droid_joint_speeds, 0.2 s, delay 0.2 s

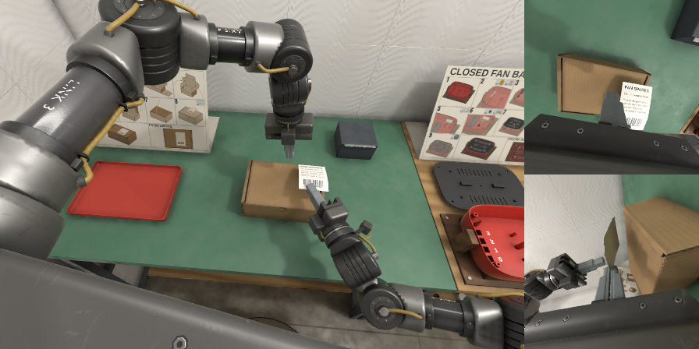R joints 34 28 -99 110 55 -25 -62, 494 -18 142, 83 55 -8, -9 -1 -100, 0. L joints 93 7 -106 76 -70 8 -13, 577 55 171, 1 -10 -99, 12 -99 10, 0. Torso joints 858. Base. Head 14 54. Camera 121 18 694, 57 14 -81, 24 -97 0

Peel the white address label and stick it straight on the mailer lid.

[-0.06, -0.21, 0.01, -0.20, 0.02, 0.01, -0.03, 1.00, -0.01, 0.00, 0.00, 0.00, 0.00, -0.01, 0.00, 1.00, 0.004, 0.000, 0.000, 0.00, 0.00, 0.00]
